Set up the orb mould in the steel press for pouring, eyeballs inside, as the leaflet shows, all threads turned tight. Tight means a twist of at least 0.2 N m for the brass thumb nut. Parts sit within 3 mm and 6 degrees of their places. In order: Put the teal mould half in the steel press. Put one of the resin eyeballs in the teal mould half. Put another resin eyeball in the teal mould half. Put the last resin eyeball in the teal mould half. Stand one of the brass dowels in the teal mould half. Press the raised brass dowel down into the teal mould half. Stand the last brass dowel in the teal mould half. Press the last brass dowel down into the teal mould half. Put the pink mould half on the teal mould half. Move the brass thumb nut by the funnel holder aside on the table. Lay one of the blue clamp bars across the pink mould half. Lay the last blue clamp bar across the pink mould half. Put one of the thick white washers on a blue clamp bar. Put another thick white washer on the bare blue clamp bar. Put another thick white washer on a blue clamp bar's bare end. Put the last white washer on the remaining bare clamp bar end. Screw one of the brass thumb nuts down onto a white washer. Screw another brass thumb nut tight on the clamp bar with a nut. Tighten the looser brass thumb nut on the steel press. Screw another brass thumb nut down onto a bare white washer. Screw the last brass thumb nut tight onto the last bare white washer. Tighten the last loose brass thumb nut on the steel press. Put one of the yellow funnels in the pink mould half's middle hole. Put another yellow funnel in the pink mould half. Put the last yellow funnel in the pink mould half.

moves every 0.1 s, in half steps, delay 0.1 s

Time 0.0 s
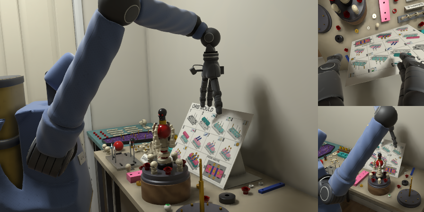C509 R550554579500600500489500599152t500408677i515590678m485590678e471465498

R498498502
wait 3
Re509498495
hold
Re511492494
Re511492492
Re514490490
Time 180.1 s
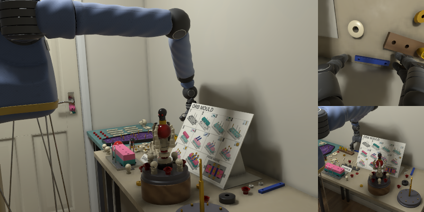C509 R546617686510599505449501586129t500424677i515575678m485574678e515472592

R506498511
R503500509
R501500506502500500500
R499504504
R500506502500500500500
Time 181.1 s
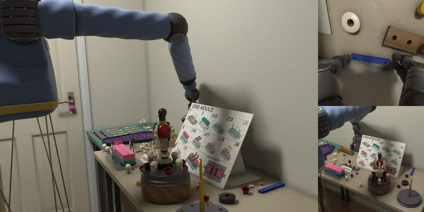C509 R548620689509600505450500586129t500424677i515575678m485574678e514476596

hold
R498498502t500505500i500496500m500497500
Rt500506500i500490500m500490500
Ri500490500
Ri500495500m500496500
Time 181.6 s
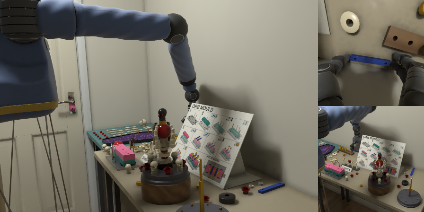C509 R548621689509600505450500586118t500428677i515569678m485569678e513476596

Ri500497500m500497500
Rt500498500i500499500m500499500
Rt500501500i500497500m500497500
hold
Rt500505500i500495500m500494500
hold
Rt500505500i500496500m500494500
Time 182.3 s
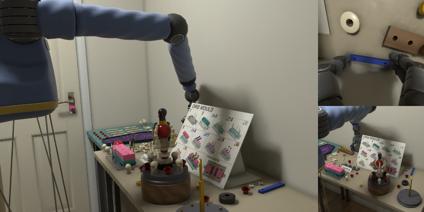C509 R548621689509600505450500586112t500430677i515562678m485565678e513476596

Ri500497500m500494500
R499498496t500505500m500493500
R502498490t500505500i500497500
R504498484m500492500
R505498481500502500500
R506498475m500493501
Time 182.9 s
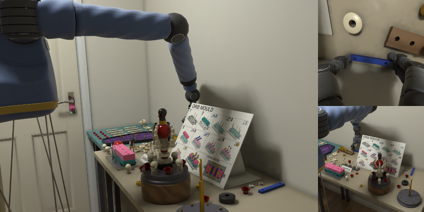C509 R548621687509599505450500586107t500432676i515558678m485565677e514476594

R506500473t500503501i500501500m500495501
R506500473498498500500t500502501
R507500471498496500500t500501500
R507500469498490500500i500502500m500495501
R505500466498486502500
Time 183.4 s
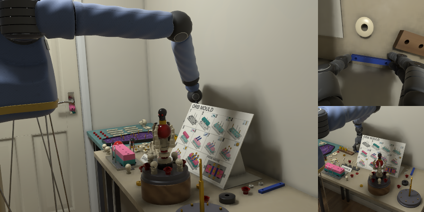C509 R550621681508599506449499586106t500433677i515558678m485564678e517475588

R501500468498482502500t500500501
R496500471498478502500m500496500e509512479
R491500476495472503500e504514486
R489500482495472503500t500501500e500502500
R490500488495476503500e495496507
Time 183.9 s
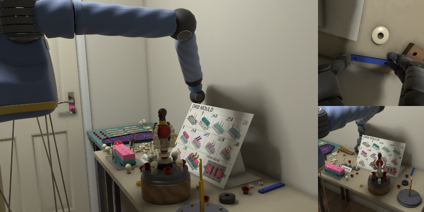C509 R551621673505600506435499576108t500431677i515559678m485563678e520474581

R489500494498482502500
R492500497498490502500
hold
hold
hold
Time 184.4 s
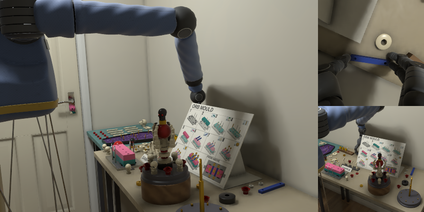C509 R549621671503600505425499566108t500431677i515559678m485563677e520472581

hold
R492500499498490500500e499516506
R486500500498482502500e498522498
R482500499496474501500e495516505
R477498503495468503500e493506521
R473500506495464503500e492510523
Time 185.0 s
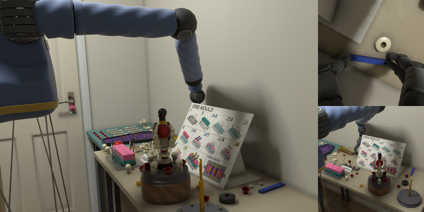C509 R547620671501600504416499555108t500431677i515559678m485563677e520473581

R471500508496462501500e493516517
R469498507496462499500e493510519
R466500509498464500500e492498525
R462500510498468500500e490494525
R460498510498470500500
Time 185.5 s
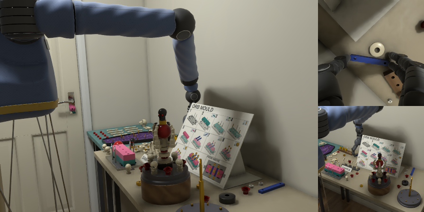C509 R540621673499600501403499525108t500430677i515559678m485562677e519472585

R458498510498472500500
R460500508500474500500
R456500507500476500500
R456498507500480500500
R457498505500482500500
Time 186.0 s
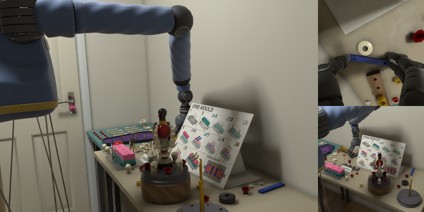C509 R529621675499600500400499501108t500430677i515559678m485562677e518469588

R459498504500486500500
R461500502500490500500
R463500502e496498514
R465498501498498500500e494500513
R468498499e497504508
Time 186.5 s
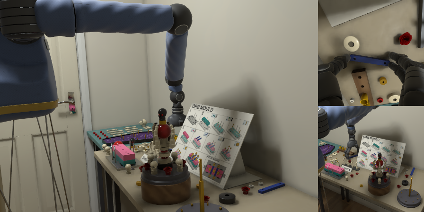C509 R520621676499600501400499492108t500430677i515559678m485562677e517468589

R474500500e501504504
R482500499
R490498500
hold
Rt500502500
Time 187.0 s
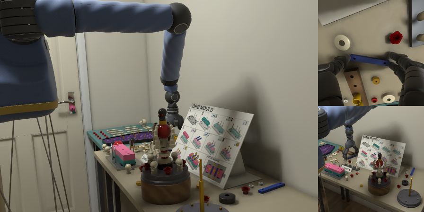C509 R515621675499600500400499491108t500430677i515559678m485562677e517467590

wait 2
Ri500502500m500500501
Rt500500501i500506500m500503501
Rt500498500i500510500m500507500
Ri500510500m500508500
Rt500498500m500507500
Rt500499500m500504500
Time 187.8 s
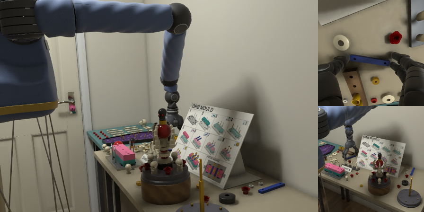C509 R515621675499600500400499491116t500429677i515567678m485567678e517467590

Rm500501500
hold
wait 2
R498486502
R498472502500496500500
R500458502500474500500
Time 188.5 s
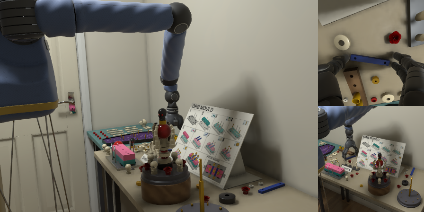C509 R515619676499600500400499491120t500428677i515570678m485571678e517467590

R500456500500454500500e497462504
R498468500500464500500e500482498
hold
hold
hold
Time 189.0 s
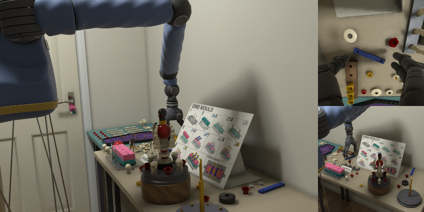C509 R515612675499600500405499468120t500428677i515570678m485571678e517460589

hold
Rt500497501i500503501m500503501
Rt500490501i500510501m500509501
Rt500485501i500516500m500513501
R498498502t500487500i500516499m500513500
Rt500493500m500511499
